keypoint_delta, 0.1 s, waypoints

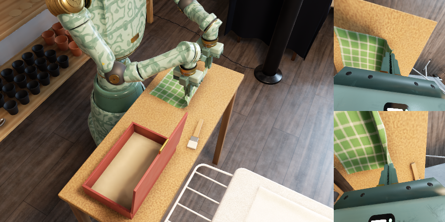R 93 984 903, 6 100 -4, 85 -7 -51, 2. L 190 983 1070, 5 100 -4, 86 -7 -51, 3. Base. Camera 1067, 0 77 63, 100 -1 0

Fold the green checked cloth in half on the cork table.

R464477523502500498510498494 L464477521510498496502500500 B501500500
